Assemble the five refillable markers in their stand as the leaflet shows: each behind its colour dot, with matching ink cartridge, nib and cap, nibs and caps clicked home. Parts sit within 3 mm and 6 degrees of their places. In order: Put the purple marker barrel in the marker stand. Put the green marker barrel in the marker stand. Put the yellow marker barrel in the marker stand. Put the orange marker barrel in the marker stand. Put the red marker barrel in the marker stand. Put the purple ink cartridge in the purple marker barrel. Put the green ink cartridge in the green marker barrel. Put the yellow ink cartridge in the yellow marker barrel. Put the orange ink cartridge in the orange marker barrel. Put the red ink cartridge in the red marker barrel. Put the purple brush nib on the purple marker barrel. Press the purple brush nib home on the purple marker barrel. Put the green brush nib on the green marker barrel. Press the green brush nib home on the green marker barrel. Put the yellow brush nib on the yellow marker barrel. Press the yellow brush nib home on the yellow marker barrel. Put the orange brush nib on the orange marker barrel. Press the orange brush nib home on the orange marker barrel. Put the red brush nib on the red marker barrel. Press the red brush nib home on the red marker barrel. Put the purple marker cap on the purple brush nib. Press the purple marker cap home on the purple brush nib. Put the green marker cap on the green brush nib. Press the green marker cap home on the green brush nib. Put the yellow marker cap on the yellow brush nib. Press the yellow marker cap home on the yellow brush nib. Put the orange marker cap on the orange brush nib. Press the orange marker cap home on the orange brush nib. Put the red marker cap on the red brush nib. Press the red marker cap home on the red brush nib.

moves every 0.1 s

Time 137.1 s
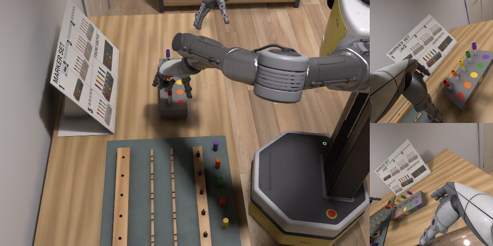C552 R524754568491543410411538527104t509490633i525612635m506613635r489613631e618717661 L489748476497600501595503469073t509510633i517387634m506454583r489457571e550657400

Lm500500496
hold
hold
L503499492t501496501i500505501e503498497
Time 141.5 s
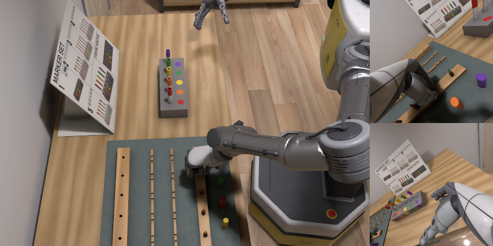C552 R523754568491543410411538527104t509490633i525612635m506613635r489613631e618717661 L511780417500600500599500489002t516463634i517437636m507453580r489457571e583675365

Lt500496499r500500497
Lt500497499m500500497r500500497
Lt500497499m500500497r500500497
L501498500t500497499m500500497r500499497
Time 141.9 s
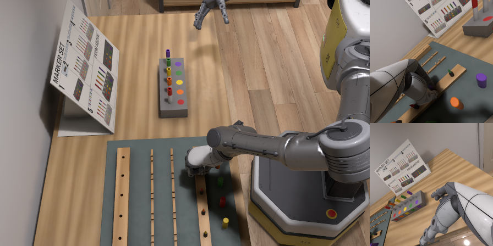C552 R523754568491543410411538527104t509490633i525612635m506613635r489613631e618717661 L511780417500600500599500489001t516462634i517437636m507453576r489457567e583675365

L501491500t500497499m500500497
L501482501t500498499m500500497r500499498
L500472508500501500500t500495499
L498466517t500495499
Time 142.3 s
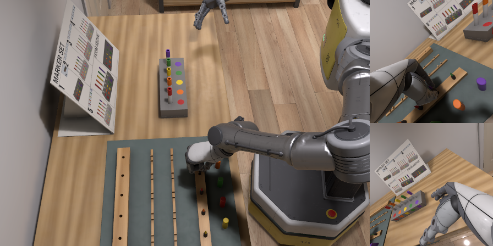C552 R524754568491543410411538527104t509490633i525612635m506613635r489613631e618717661 L510773418500600499599500489001t516463634i517439635m507452572r489455564e587674365

L494466531500502500500e488488509
L491470543500502500500e473486517
L489474551500503500500e465485522
L490477552500503500500e462486527
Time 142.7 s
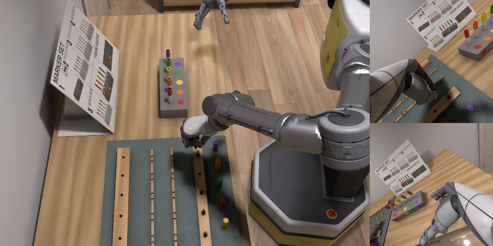C552 R523754568491543410411538527104t509490633i525612635m506613635r489613631e618717661 L506761434500600499599500486001t516463634i517439635m507452572r489455564e579669370

L490478552500503500500
L490479552501503500500
L490480553501503500500
L489482553501503500500
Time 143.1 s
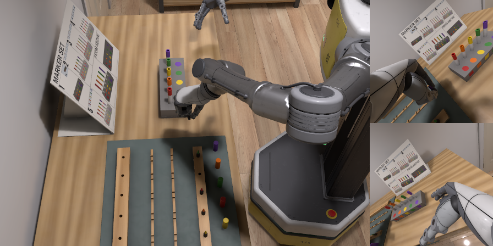C552 R524754568491543410411538527104t509490633i525612635m506613635r489613631e618717661 L501752456500600500598500482001t516463634i517439635m507452572r489455564e564663382

L489485554500503501500e464488542
L489488554500503501500e466488545
L490491555500503501500
L489494555501503501500
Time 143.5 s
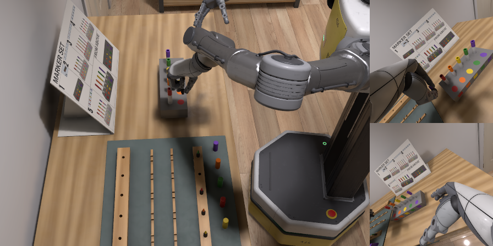C552 R523754568491543410411538527104t509490633i525612635m506613635r489613631e618717661 L496748478500600499597500478001t516463634i517439635m507452572r489455564e549658399

L489497555501503501500
L489499554
L489499554501503500500e477502551
L489499555501503501500
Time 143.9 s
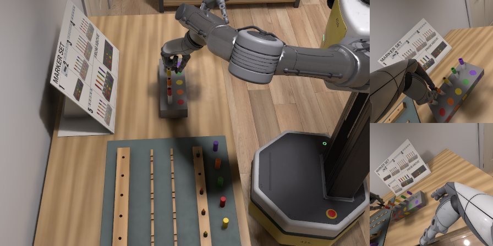C552 R523754568491543410411538527104t509490633i525612635m506613635r489613631e618717661 L491747501500600500597500474001t516463634i517439635m507452572r489455564e538659419

L489499554501503501500
L489499554501503501500
L489501551501503501500
L490503547
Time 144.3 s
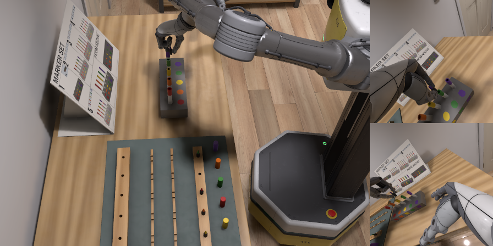C552 R523754568491543410411538527104t509490633i525612635m506613635r489613631e618717661 L485747524500600500595500470001t516463634i517439635m507452572r489455564e532662439

L492508534501502501500
L495511519
L498508506
hold
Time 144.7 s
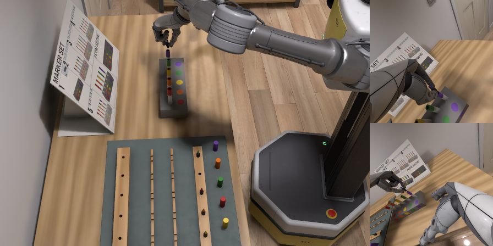C552 R523754568491542410411538527104t509490633i525612635m506613635r489613631e618717661 L483751535500600500595500468001t516463634i517439635m507452572r489455564e529666448

hold
hold
hold
hold
L501500498
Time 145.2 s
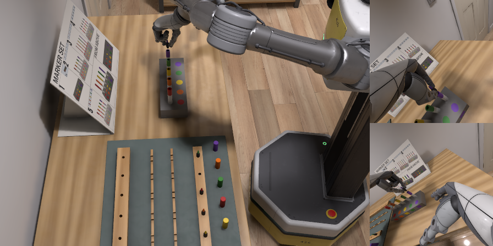C552 R524754568491542410411538527104t509490633i525612635m506613635r489613631e618717661 L483751535499600500595501468001t516463634i517439635m507452572r489455564e529666448

L501500497
hold
hold
hold
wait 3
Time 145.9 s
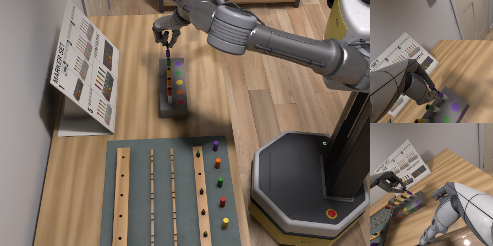C552 R524754568491542410411538527104t509490633i525612635m506613635r489613631e618717661 L483751534499600501595501468001t516463634i517439635m507452572r489455564e529666448

L502499498500500502500
L503500498500500503500
L503501498500500504500
L503502498500500504500
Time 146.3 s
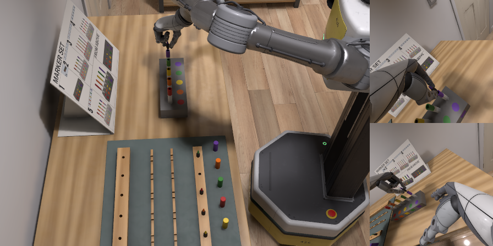C552 R524754568491542410411538527104t509490633i525612635m506613635r489613631e618717661 L483752534496600500595504468001t516463634i517439635m507452572r489455564e529665448

L502503499500500503500
L501504499
L501505499
L500505498
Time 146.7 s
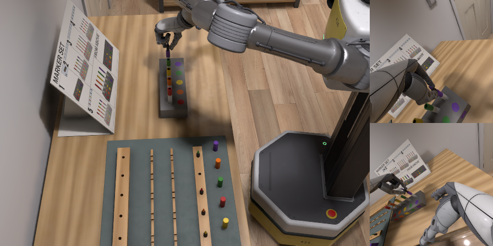C552 R524754568491543410411538527104t509490633i525612635m506613635r489613631e618717661 L483753534493600500595506468001t516463634i517439635m507452572r489455564e529666449

L501503498
hold
hold
L501499499
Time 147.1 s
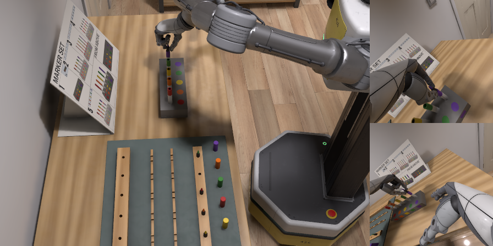C552 R524754568491542410411538527104t509490633i525612635m506613635r489613631e618717661 L483754534493600500595506468001t516463634i517439635m507452572r489455564e529666449

hold
hold
L501501499t502490497i501508497
L501502499m500500499
Lt500497499i500502499
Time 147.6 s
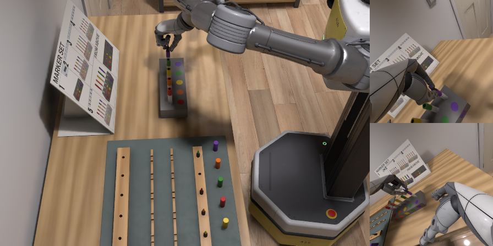C552 R524754568491543410411538527104t509490633i525612635m506613635r489613631e618717661 L483755534493600500595506468000t517462634i517439635m507452572r489455564e529667449

Lt500501500i500499500m500500501
Lt500502500m500500501
Li500499500
Lt500501500i500499500
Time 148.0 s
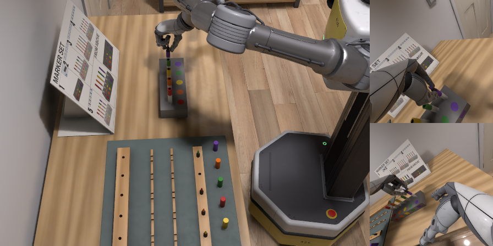C552 R524754568491542410411538527104t509490633i525612635m506613635r489613631e618717661 L483755534493600500595506468003t516464634i517437635m507452572r489455564e529667449

Lt500502500i500498500
hold
Li499497500m500500502r500501502
L500496498500499497500i499497500r500501505
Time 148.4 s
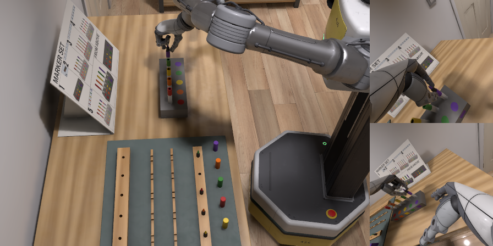C552 R524754568491542410411538527104t509490633i525612635m506613635r489613631e618717661 L483755534494600500595506468006t516466634i517435635m507452574r489456565e529667449

L499493498499500494500t500499500i500500501m500501507r500501507e500501500
L499494499500500495500t500496501i500503501e500501500
L500496499i500505500r500500503
Lt501496500i501505499
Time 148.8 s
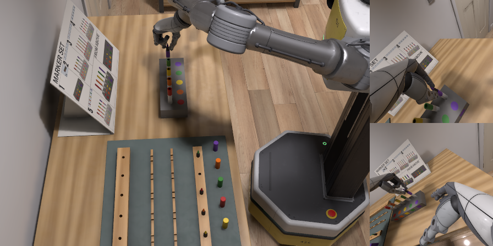C552 R523754568491542410411538527104t509490633i525612635m506613635r489613631e618717661 L483753534499600500595501469001t516463635i517437636m507453580r489457571e529666449

Li500504499
Lt501492497i502509497m500500499r500500498
Lt501486495i502514495m500500496r500500497
Lt502484494i503516494r500500497
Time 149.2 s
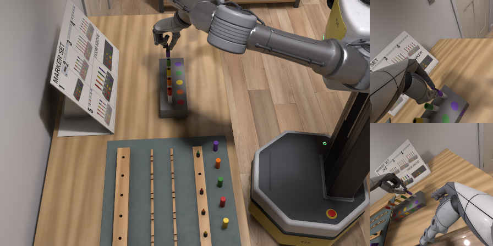C552 R524754568491543410411538527104t509490633i525612635m506613635r489613631e618717661 L483753534499600500595501469000t517461634i517440635m507453577r489457569e529666449

L501500499t501485495m500500496r500500497
L501501499t501486495m500500497r500500497
L501503499t501486495m500500497r500500497
L501505499t501485495m500500497r500499497
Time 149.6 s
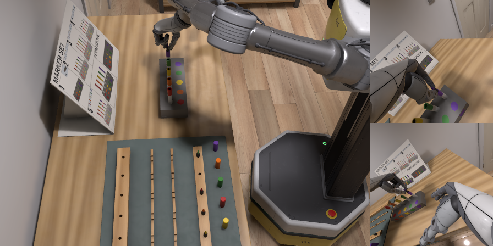C552 R524754568491543410411538527104t509490633i525612635m506613635r489613631e618717661 L483754534499600500595501469000t517461634i518440635m507453574r489456566e529666449

L501508498t501485495m500500497r500499497
L501509498t501486495m500500497r500499497
L500510498t502486495m500500497r500499497
L500510498t502486495m500499497
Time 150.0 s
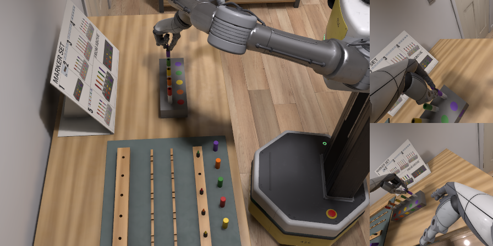C552 R524754568491543410411538527104t509490633i525612635m506613635r489613631e618717661 L483754534499600501595501469000t517461634i518440635m507453569r489455561e529667449

Lt501485495r500499499
L501505498t501485495m500499499r500499499
L501500498t501485495
L501497498t501485495
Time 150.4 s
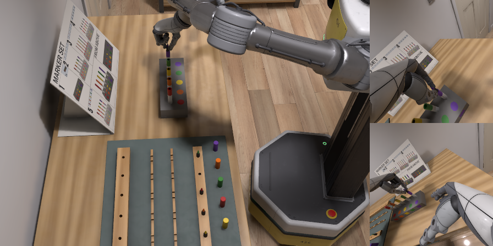C552 R523754568491542410411538527104t509490633i525612635m506613635r489613631e618717661 L482754534499600500595501469000t517461634i518441635m507452568r489454560e529667449

L501494498t501485495
Lt502485495
Lt502485495
L502498499t502485495
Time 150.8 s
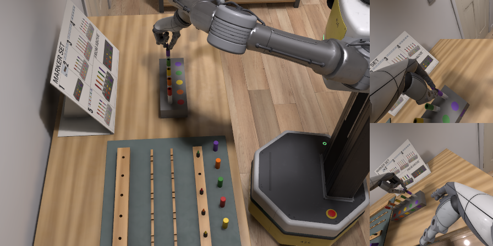C552 R524754568491543410411538527104t509490633i525612635m506613635r489613631e618717661 L483753534499600500595501469000t517461634i518441635m507452568r489454560e529666448

Lt502485495
Lt502485495
Lt502485495
L501500499t502485495
L501502499t502485495
L501503499t501492498i501507498
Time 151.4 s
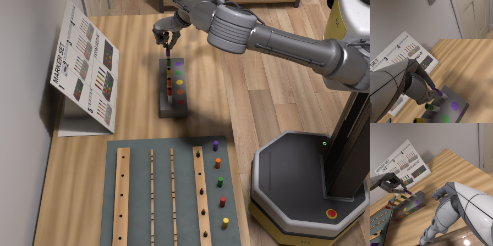C552 R524754568491542410411538527104t509490633i525612635m506613635r489613631e618717661 L483753534499600500595501469000t517461634i518441635m507452568r489454560e529666449

Lt500501500i500501500
Li500499500
L501499498
Lt500500499i500499500
Lt500501500i500499500
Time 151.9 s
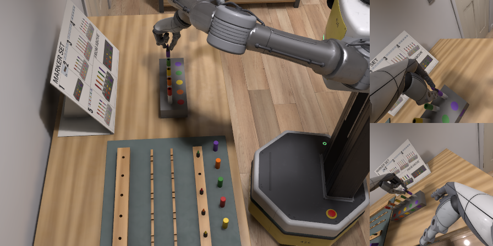C552 R524754568491543410411538527104t509490633i525612635m506613635r489613631e618717661 L483754534499600500595501469002t516463634i518439635m507452568r489454560e529667449

Lt499505500i499495500m500500501r500500501
Li498493499m500500502r500502505
Li498494500m500501507r500501506
Lt500500501m500501505r500501506
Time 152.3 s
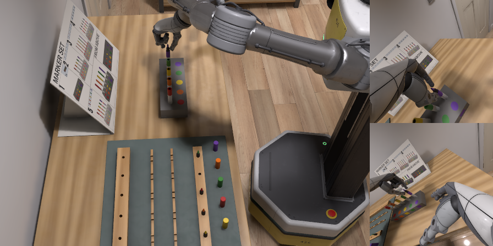C552 R524754568491542410411538527104t509490633i525612635m506613635r489613631e618717661 L483754534499600500595501469009t516468634i517433635m507452571r489455565e529667449

L501494499m500501507r500501506
L501486499m499500506
L502477496r500501503
L504472490
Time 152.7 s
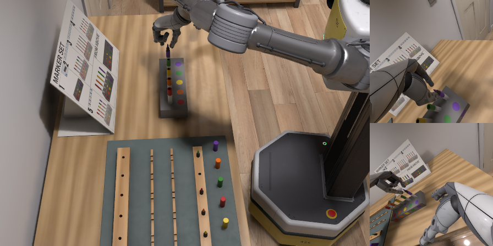C552 R523754568491542410411538527104t509490633i525612635m506613635r489613631e618717661 L483749533499600500595501469009t516467635i516431635m507453579r489456571e530664447

L507475477500499500500m500500501
L510486462500498499500
L512495451500497499500m500500501e510489461
L514499445500497499500
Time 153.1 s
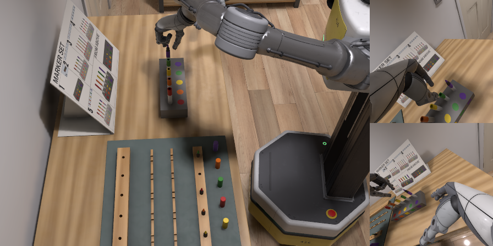C552 R524754568491542410411538527104t509490633i525612635m506613635r489613631e618717661 L486742520499600500596501471008t516467635i516431635m507453580r489457571e534658434

L515499443500497500500
L515500442499497500500
L515500443499497499500
L515500443499496499500
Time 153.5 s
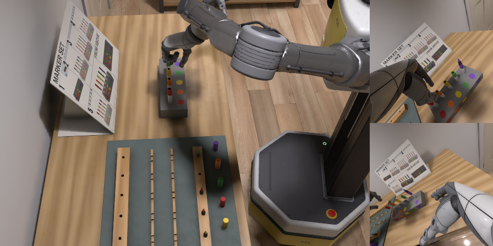C552 R524754568491542410411538527104t509490633i525612635m506613635r489613631e618717661 L492742497499600500597501475008t516467635i516431635m507453580r489457571e542656414

L515502442499496499500e525500454
L515505442500497499500e528502455
L515509443500497499500
L514512444499497499500
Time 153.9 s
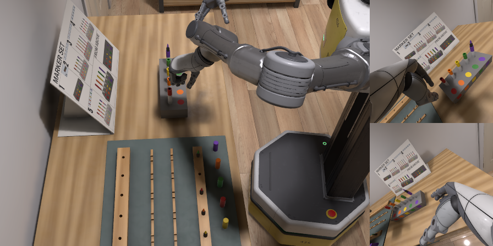C552 R524754568491542410411538527104t509490633i525612635m506613635r489613631e618717661 L499744474499600501598501480008t516467635i516431635m507453580r489457571e554657395

L514517446499497499500
L513522448500496499500
L513525450500496500500
L513527451499497500500e527514472
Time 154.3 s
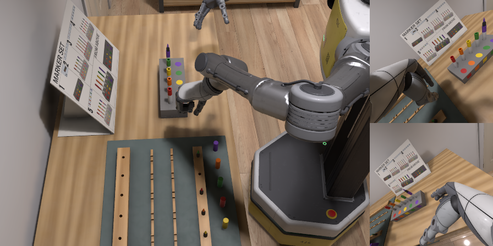C552 R524754568491543410411538527104t509490633i525612635m506613635r489613631e618717661 L504753453500600501599501485008t516467635i516431635m507453580r489457571e567664379

L513530453499497500500e525514476
L512532457500497500500e521514481
L509532467
L505527480500499500500
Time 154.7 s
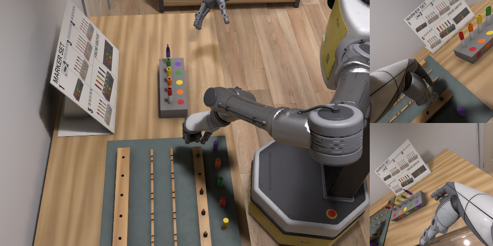C552 R524754568491543410411538527104t509490633i525612635m506613635r489613631e618717661 L509766436500600501599500488008t516467635i516431635m507453580r489457571e576669371

L503518491
L502508498
hold
hold
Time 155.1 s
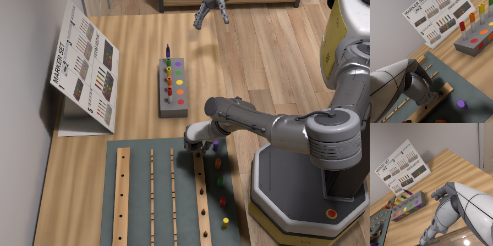C552 R523754568491543410411538527104t509490633i525612635m506613635r489613631e618717661 L510771433500600500599500489008t516467635i516431635m507453580r489457571e576671370

hold
hold
hold
L500499501
hold
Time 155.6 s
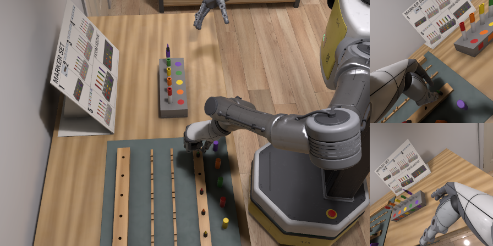C552 R524754568491543410411538527104t509490633i525612635m506613635r489613631e618717661 L509771434500600500599500489008t516467635i516431635m507453580r489457571e576671370

L501499501
hold
hold
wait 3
L501507501499499500500
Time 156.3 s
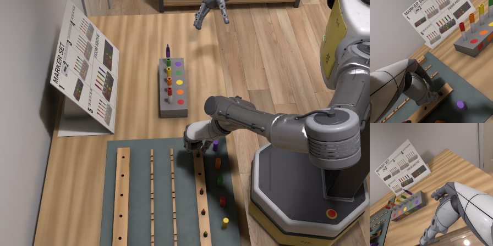C552 R524754568491543410411538527104t509490633i525612635m506613635r489613631e618717661 L509771434500600500599500489008t516467635i516431635m507453580r489457571e575671370

L501515502
L501519502
L501518501t500497500i500502500
L502513500500500500500t501494500i501505500
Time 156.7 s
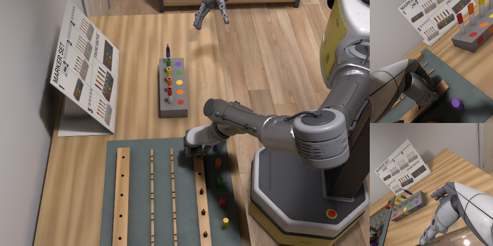C552 R523754568491543410411538527104t509490633i525612635m506613635r489613631e618717661 L510779434500600500599500490006t516465635i516432636m507453580r489457571e571674372

L502506500i501505500
Lt500498500
Lt500494498i500504499m500500499r500500499
Lt501493498i501505498m500500496r500500497
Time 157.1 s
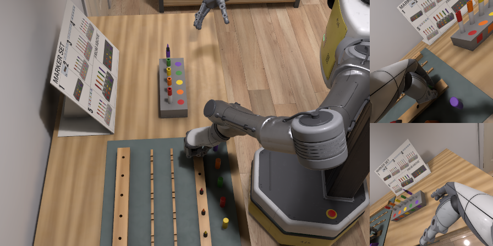C552 R524754568491543410411538527104t509490633i525612635m506613635r489613631e618717661 L510780434500600500599500489001t517461634i517436636m507453580r489457570e570675372

Lt501493498i501506498
Li501507498m500500497r500500497
Lt500494499i500506499m500500497r500500497
Lm500500497r500500497
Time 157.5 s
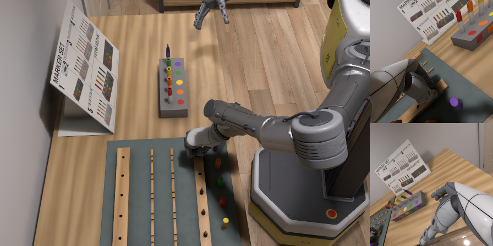C552 R524754568491543410411538527104t509490633i525612635m506613635r489613631e618717661 L510779435500600500599500489000t517461635i517437635m507453575r489457566e570675372

Lt500494498m500500497r500499498
L500499499i501504498m500500497r500499498
L500492499t500496499i500503499m500500499r500499499
L500483501t500498499i500501499m500500501r500500501
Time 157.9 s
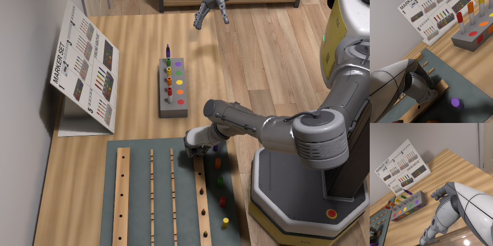C552 R523754568491543410411538527104t509490633i525612635m506613635r489613631e618717661 L509778434500600500599500490000t517461635i517437635m507453572r489456564e570674372

L500472506t500494498i500504499m500500502
L498465514500501500500t500494498i501505498m500500501r500500501e503484504
L494463526500502500500t500494498m500500499r500499499
L490465537500503500500t500494499
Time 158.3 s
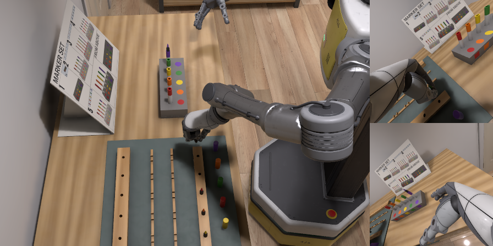C552 R524754568491543410411538527104t509490633i525612635m506613635r489613631e618717661 L508764442500600500599500488000t517461634i517437635m507453573r489455565e572669373

L488469544500504500500t500494499m500500498
L488471546500504500500
L488474548500504500500e470484533
L488477549501503500500e470485537
